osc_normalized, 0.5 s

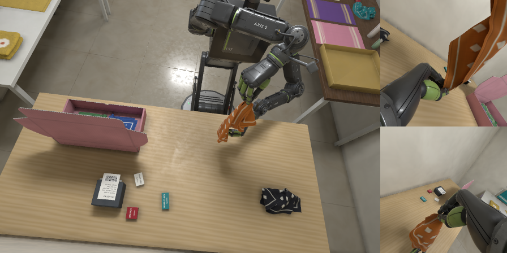R 528 -30 496, 27 0 -96, 47 -87 13, 0, tips 16 39 125, 22 50 126, 4 47 126, -13 47 121, -27 49 109. L 482 -23 152, 16 -97 -17, -99 -16 0, 0, tips 13 -38 125, 20 -51 126, 4 -48 126, -13 -47 122, -28 -49 109. Base. Camera 932 -258 1082, -43 6 -90, -8 99 10

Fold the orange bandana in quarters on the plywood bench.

[0.003, -0.088, -0.015, -0.074, 0.007, 0.270, 1.00, 0.000, 0.000, 0.000, 0.000, 0.000, 0.000, 0.000, 0.000, 0.000, 0.000, 0.000, 0.000, 0.000, 0.000, 0.000, 0.011, 0.248, 0.199, 0.225, -0.006, -0.016, 1.00, 0.000, 0.000, 0.000, 0.000, 0.000, 0.000, 0.000, 0.000, 0.000, 0.000, 0.000, 0.000, 0.000, 0.000, 0.000, 0.000, 0.000, 0.000]
